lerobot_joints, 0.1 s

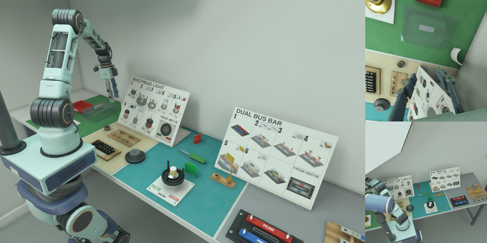R joints -29 35 0 89 -9 58 98, 523 223 159, 5 -12 -99, 91 42 -1, 62. Torso joints 400. Base. Camera -367 -749 712, 76 42 -49, 51 -86 4
{"j1.pos": -28.5, "j2.pos": 34.6, "j3.pos": -0.4, "j4.pos": 88.6, "j5.pos": -8.7, "j6.pos": 58.0, "j7.pos": 98.1, "grip.pos": 45, "t1.pos": 400.2, "forward.pos": 0.0, "left.pos": 0.0, "turn_left.pos": 0.0}

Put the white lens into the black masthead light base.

{"j1.pos": -27.0, "j2.pos": 42.2, "j3.pos": -0.1, "j4.pos": 75.7, "j5.pos": -7.5, "j6.pos": 62.3, "j7.pos": 95.7, "grip.pos": 47, "t1.pos": 400.2, "forward.pos": 0.0, "left.pos": 0.1, "turn_left.pos": 0.0}
